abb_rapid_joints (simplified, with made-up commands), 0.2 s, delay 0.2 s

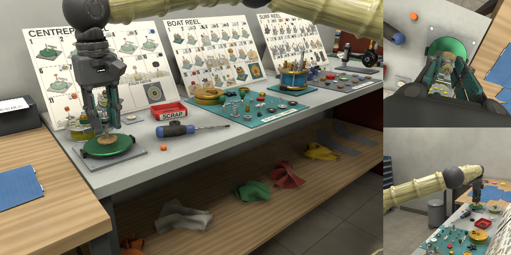R joints 110 21 68 72 112 83 -86, 897 -59 80, 0 0 -100, 74 67 0, 29. Torso joints 414. Base. Camera 641 521 313, 10 -91 -39, -100 -9 -3
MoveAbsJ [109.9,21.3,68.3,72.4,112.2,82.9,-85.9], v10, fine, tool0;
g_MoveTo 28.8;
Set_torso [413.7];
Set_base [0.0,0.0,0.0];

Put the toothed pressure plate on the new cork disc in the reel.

MoveAbsJ [108.8,21.5,67.8,72.9,111.4,81.4,-85.6], v40, fine, tool0;
g_MoveTo 19.3;
